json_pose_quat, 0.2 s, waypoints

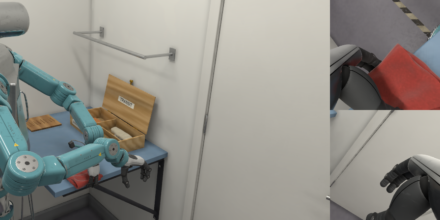R 515 -299 962, 16 6 -99, 94 31 17, 52, tips 15 13 124, 21 80 125, 4 80 125. L 373 -4 815, -24 56 -79, -32 73 61, 71, tips 15 -4 124, 21 -90 126, 4 -90 126. Base. Camera 191 -1362 1675, 34 87 -36, 94 -33 9
{"right": {"position": [0.515, -0.299, 0.962], "rotation": [0.047, 0.584, 0.807, 0.070], "gripper": 0.052, "thumb": [0.015, 0.013, 0.124], "index": [0.021, 0.080, 0.125], "middle": [0.004, 0.080, 0.125]}, "left": {"position": [0.373, -0.004, 0.815], "rotation": [0.063, 0.191, -0.927, -0.317], "gripper": 0.071, "thumb": [0.015, -0.004, 0.124], "index": [0.021, -0.090, 0.126], "middle": [0.004, -0.090, 0.126]}, "base": [0.000, 0.000, 0.000]}

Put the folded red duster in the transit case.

{"right": {"rotation": [0.047, 0.582, 0.809, 0.070]}, "left": {"position": [0.372, -0.002, 0.823], "rotation": [0.064, 0.191, -0.927, -0.317], "gripper": 0.072, "thumb": [0.015, -0.003, 0.124], "index": [0.021, -0.089, 0.126], "middle": [0.004, -0.090, 0.125]}}
